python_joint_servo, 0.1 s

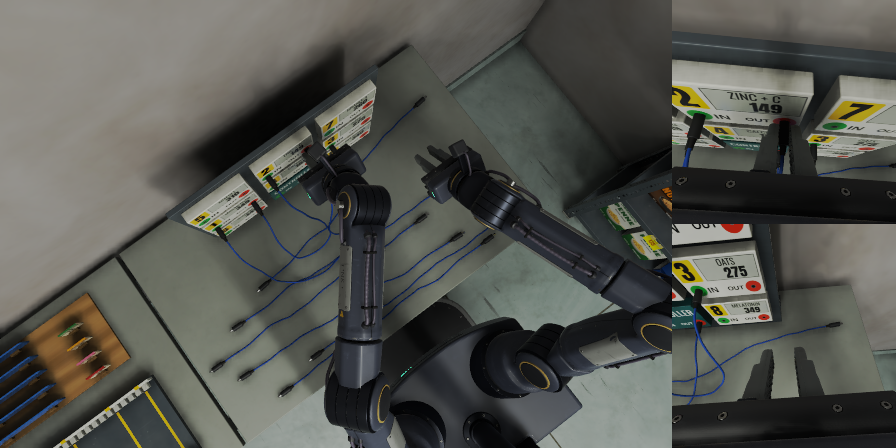R joints -1 7 8 102 -42 33 29, 551 -238 211, 70 -1 -71, 0 -100 1, 22. L joints -32 49 10 45 -53 65 43, 678 -43 275, 70 1 -72, 0 -100 0, 11. Torso joints 445. Base. Camera 435 60 1260, 11 -6 -99, -60 -80 -2
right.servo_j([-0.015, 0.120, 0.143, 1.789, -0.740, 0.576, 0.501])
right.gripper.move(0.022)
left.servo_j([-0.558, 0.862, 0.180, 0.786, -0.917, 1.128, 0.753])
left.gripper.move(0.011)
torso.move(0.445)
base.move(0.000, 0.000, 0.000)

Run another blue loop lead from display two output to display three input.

left.servo_j([-0.560, 0.859, 0.180, 0.790, -0.916, 1.132, 0.755])
left.gripper.move(0.022)
